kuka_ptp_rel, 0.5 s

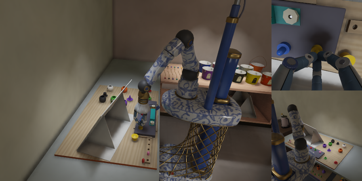R joints -65 35 -23 116 24 34 -41, 351 296 75, 1 1 -100, 41 91 1, 1, tips 0 -7 147, 8 5 148, -7 5 147. Torso joints 557. Base. Camera 309 1219 787, 8 -88 -47, -99 -12 6

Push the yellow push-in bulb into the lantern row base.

PTP_REL {A1 0.45, A2 0.48, A3 0.46, A4 0.07, A5 0.23, A6 -0.61, A7 -0.29}
GRIP(0.0)
SET_thumb({thumb_x 0.0, thumb_y -2.2, thumb_z -1.2})
SET_index({index_x 3.6, index_y 1.2, index_z 0.5})
SET_middle({middle_x -0.7, middle_y 0.5, middle_z 0.0})
SET_torso({t1 -0.8})
